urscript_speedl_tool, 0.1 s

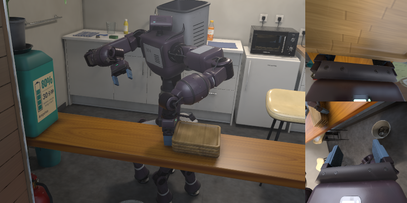R -146 519 1574, 28 69 -67, -84 51 18, 80. L 104 654 1178, 10 99 -2, -22 0 -97, 92. Camera 1574, 1 38 93, 100 -4 0

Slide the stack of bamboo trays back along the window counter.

speedl(in_tool([0.000, 0.000, 0.000, 0.00, 0.00, 0.00]), a=5) # right
rq_move(37) # right
speedl(in_tool([0.043, 0.005, -0.003, 0.00, 0.00, 0.00]), a=5) # left
rq_move(5) # left
